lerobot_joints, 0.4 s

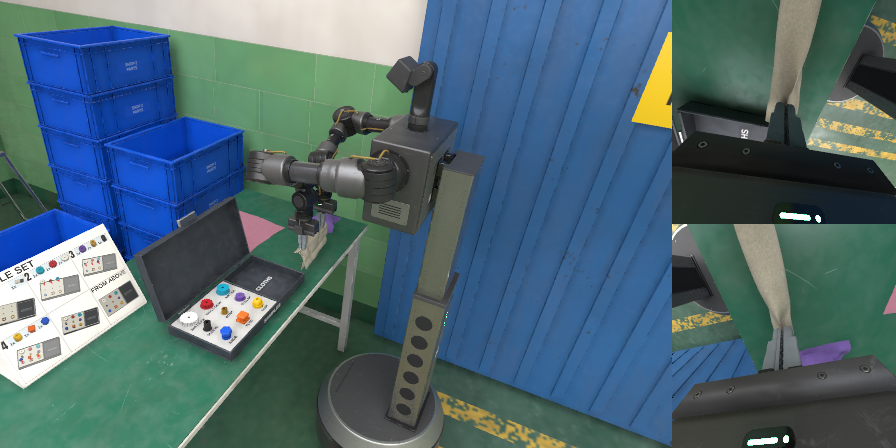R joints 84 17 -118 109 -64 -15 89, 420 -135 905, 0 0 -100, 100 3 0, 2. L joints 83 3 -117 104 -64 -12 -79, 403 50 902, -1 0 -100, -100 -4 1, 3. Torso joints 863. Base. Camera -281 1333 1845, 34 -80 -50, -90 -44 8
{"right_j1.pos": 84.1, "right_j2.pos": 17.0, "right_j3.pos": -117.5, "right_j4.pos": 109.5, "right_j5.pos": -63.6, "right_j6.pos": -14.8, "right_j7.pos": 88.6, "right_grip.pos": 2, "left_j1.pos": 83.4, "left_j2.pos": 3.5, "left_j3.pos": -117.2, "left_j4.pos": 103.7, "left_j5.pos": -64.5, "left_j6.pos": -12.3, "left_j7.pos": -79.0, "left_grip.pos": 2, "t1.pos": 862.8, "forward.pos": 0.0, "left.pos": 0.0, "turn_left.pos": 0.0}

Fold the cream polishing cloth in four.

{"right_j1.pos": 81.0, "right_j2.pos": 16.1, "right_j3.pos": -118.3, "right_j4.pos": 99.3, "right_j5.pos": -60.5, "right_j6.pos": -13.4, "right_j7.pos": 80.1, "right_grip.pos": 0, "left_j1.pos": 80.6, "left_j2.pos": 2.9, "left_j3.pos": -119.0, "left_j4.pos": 93.0, "left_j5.pos": -61.0, "left_j6.pos": -10.6, "left_j7.pos": -88.3, "left_grip.pos": 4, "t1.pos": 862.8, "forward.pos": 0.0, "left.pos": 0.0, "turn_left.pos": 0.0}
